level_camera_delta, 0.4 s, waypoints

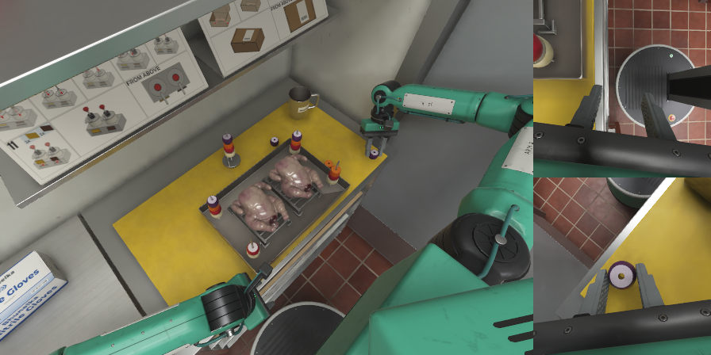R 375 791 582, 2 91 -42, -100 0 -5, 34. L -11 764 111, 36 90 24, 56 0 -83, 49. Base. Camera 856, 0 86 52, 100 0 0

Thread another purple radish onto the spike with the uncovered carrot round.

R430440470499499500496 L499500500 B500500500
